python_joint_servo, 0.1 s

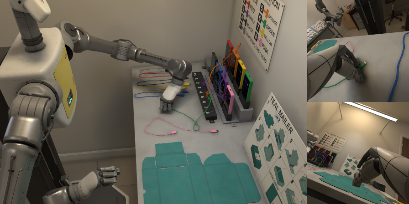R joints -14 68 -70 120 -111 -74 145, 280 -238 97, 84 31 -45, 47 -2 88, 9, tips 17 33 122, 18 68 124, 7 47 81, -11 44 71. L joints 35 43 -40 95 92 -95 -83, 518 225 -2, -4 4 -100, 64 77 0, 0, tips 18 -40 119, 20 -60 119, 7 -47 78, -11 -44 69. Torso joints 805. Base. Camera 398 -912 1025, 4 76 -65, 100 -8 -4
right.servo_j([-0.248, 1.192, -1.217, 2.091, -1.929, -1.300, 2.537])
right.gripper.move(0.009)
right.move_thumb(0.017, 0.033, 0.122)
right.move_index(0.018, 0.068, 0.124)
right.move_middle(0.007, 0.047, 0.081)
right.move_ring(-0.011, 0.044, 0.071)
left.servo_j([0.617, 0.746, -0.692, 1.666, 1.609, -1.660, -1.443])
left.gripper.move(0.000)
left.move_thumb(0.018, -0.040, 0.119)
left.move_index(0.020, -0.060, 0.119)
left.move_middle(0.007, -0.047, 0.078)
left.move_ring(-0.011, -0.044, 0.069)
torso.move(0.805)
base.move(0.000, 0.000, 0.000)

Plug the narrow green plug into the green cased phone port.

right.servo_j([-0.249, 1.194, -1.217, 2.095, -1.929, -1.300, 2.535])
left.servo_j([0.611, 0.742, -0.697, 1.659, 1.604, -1.654, -1.452])
left.move_thumb(0.020, -0.063, 0.110)
left.move_index(0.023, -0.040, 0.108)
left.move_middle(0.007, -0.047, 0.075)
left.move_ring(-0.011, -0.044, 0.066)
